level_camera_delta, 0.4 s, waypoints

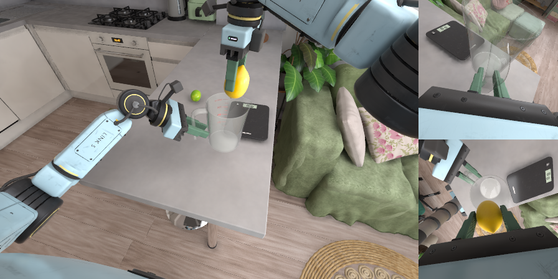R 60 235 422, -5 100 -2, 41 4 91, 53. L -18 397 417, 80 58 17, 21 0 -98, 22. Camera 534, 0 72 69, 100 0 0

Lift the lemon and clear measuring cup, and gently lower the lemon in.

R512506508502500494495 L518496500500499500478
